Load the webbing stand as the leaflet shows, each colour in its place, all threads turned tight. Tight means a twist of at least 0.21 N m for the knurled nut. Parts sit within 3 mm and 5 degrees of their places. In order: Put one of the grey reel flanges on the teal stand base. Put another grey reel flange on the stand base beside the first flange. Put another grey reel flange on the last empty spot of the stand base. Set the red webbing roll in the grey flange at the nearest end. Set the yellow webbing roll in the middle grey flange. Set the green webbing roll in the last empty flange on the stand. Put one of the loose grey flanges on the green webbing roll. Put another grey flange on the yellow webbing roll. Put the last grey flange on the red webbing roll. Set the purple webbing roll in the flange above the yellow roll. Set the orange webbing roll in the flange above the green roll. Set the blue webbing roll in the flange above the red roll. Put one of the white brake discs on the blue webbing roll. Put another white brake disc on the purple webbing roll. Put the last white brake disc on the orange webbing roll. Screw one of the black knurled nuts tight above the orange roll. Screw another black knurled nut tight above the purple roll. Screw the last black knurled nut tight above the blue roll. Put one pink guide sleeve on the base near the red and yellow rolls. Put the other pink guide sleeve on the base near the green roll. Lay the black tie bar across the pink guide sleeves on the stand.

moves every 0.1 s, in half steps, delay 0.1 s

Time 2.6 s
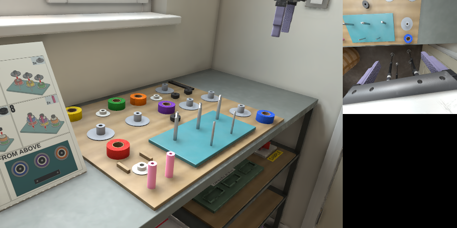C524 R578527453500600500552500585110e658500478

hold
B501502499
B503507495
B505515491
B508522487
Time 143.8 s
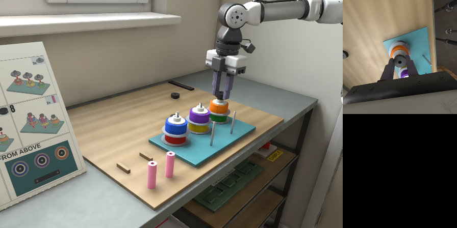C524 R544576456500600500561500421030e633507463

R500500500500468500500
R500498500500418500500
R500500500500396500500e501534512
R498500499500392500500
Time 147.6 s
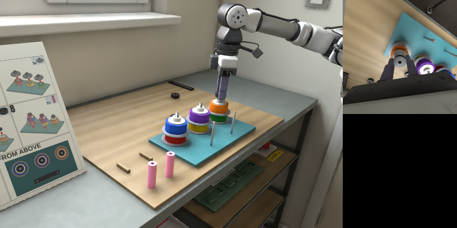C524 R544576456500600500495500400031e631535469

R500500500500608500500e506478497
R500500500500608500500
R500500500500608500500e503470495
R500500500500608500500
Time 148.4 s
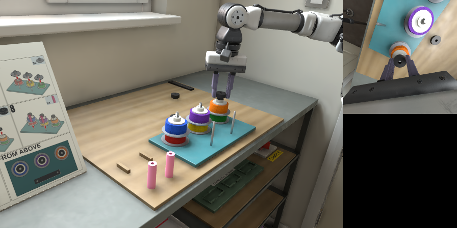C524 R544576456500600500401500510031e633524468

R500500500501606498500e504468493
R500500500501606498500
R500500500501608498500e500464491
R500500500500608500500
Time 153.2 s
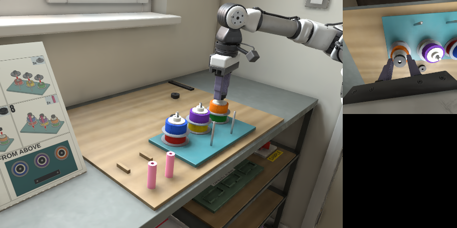C524 R544576456501600500455501411037e631532469

R500500500499430502500e500510500
R500500500500464500500
R500500500500486500500
hold
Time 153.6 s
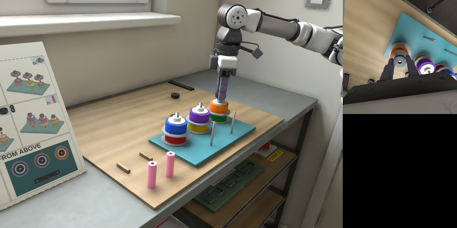C524 R544576456501600500498500400031e631535469

hold
R500500500
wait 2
R500500500500546500500
R500500500500590500500e504482497
R500500500500606500500
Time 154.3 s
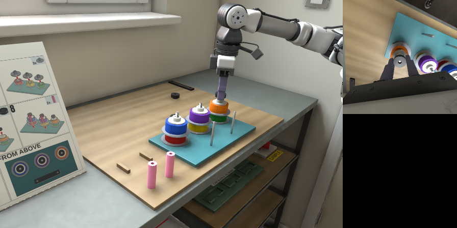C524 R544576456500600500475500403031e631535469

R500500500500608500500
R500500500500608500500e505474496
R500500500501608498500
R500500500501608498500e505470496
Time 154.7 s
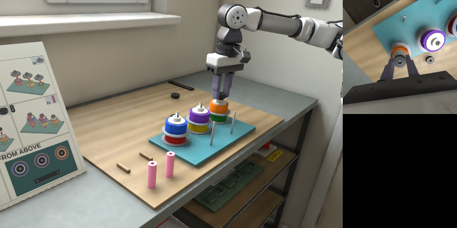C524 R544576456500600500413500451031e632530469

R500500500503608499500
R500500500501608498500e503470495
R500500500500608500500
R500500500500608500500e499470493
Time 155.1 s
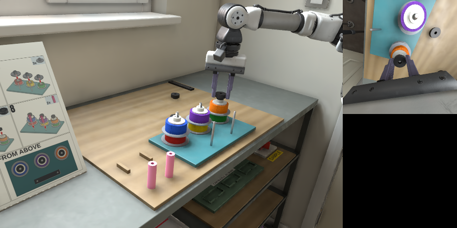C524 R544576456500600500405500530031e633524467

R500500500501608498500
R500500500501608498500e502466492
R500500500500608500500
R500500500500608500500e501464489
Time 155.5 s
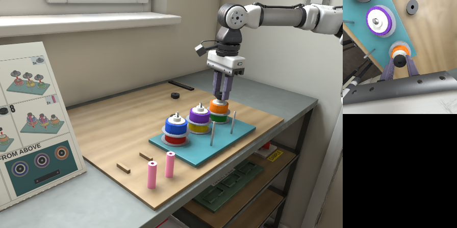C524 R544576456500600500456500590031e633517466

R500500500500608500500
R500500500501608498500e497486496
R500500500501608498500e500498500
R500500500502608501500
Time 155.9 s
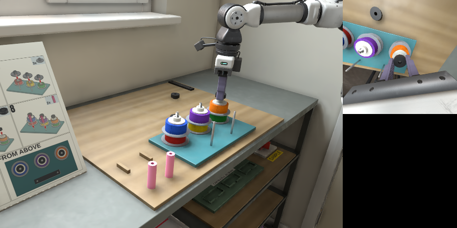C524 R544576456500600500536500593031e633512464

R500500500502608501500e500500500
R500500500501608498500
R500500500501608498500e496492498
R500500500500608500500e499506502
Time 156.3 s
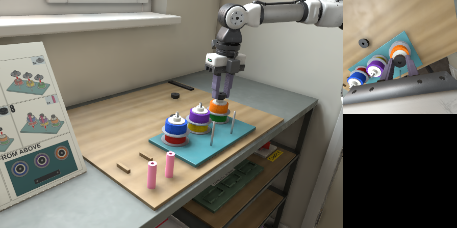C524 R544576456500600500592500538031e633511464

R500500500500608500500
R500500500501608498500e498508504
R500500500501608498500
R500500500500608500500
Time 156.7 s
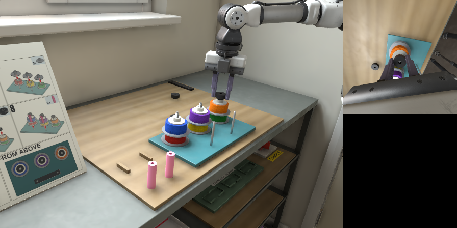C524 R544576456500600500591500459031e633512464

R500500500500602500510
R500500500500570500506
hold
R500500500500468500500
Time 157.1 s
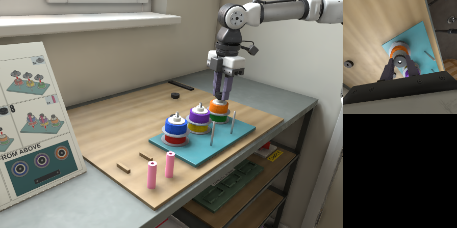C524 R544577456500600500551500414031e633508463

R500500500500418500500e500524509
R500500500500396500500
R500500500500394500500
R500500500500394500500e499534511
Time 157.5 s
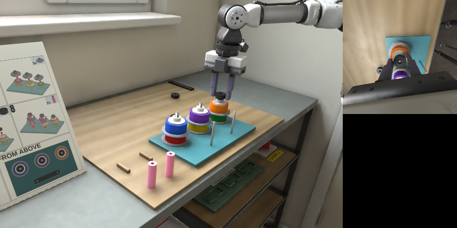C524 R544576456500600500590500457037e633512464

R500502500500394500500
R500500500500394500500e498530508
R500500500500392500500
R500500500500392500500e495526506
